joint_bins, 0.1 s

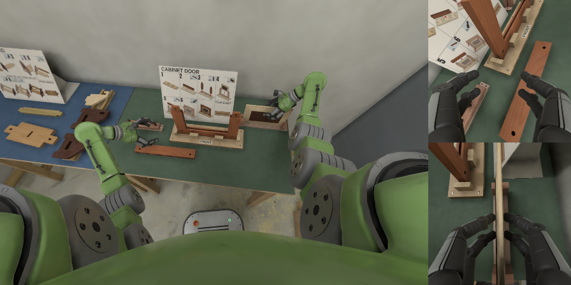R joints 27 45 2 44 72 -122 29, 620 -335 119, 11 50 -86, 98 -21 0, 11, tips 19 -14 146, 18 13 147, -18 13 147, -18 -13 147. L joints 31 -10 52 54 84 -115 17, 539 264 134, 39 -61 -69, -92 -23 -32, 72, tips 19 44 146, 18 -44 146, -18 -44 147, -18 44 146. Torso joints 787. Base. Head -5 62. Camera 99 -6 815, 47 -4 -88, -8 -100 0

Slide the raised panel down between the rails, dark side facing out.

128 128 128 128 128 128 128 0 128 129 129 128 131 128 128 131 128 128 126 128 128 128 128 128 128 128 128 145 128 128 128 128 128 128 128 128 128 128 128 128 128 128 128 128 128 128
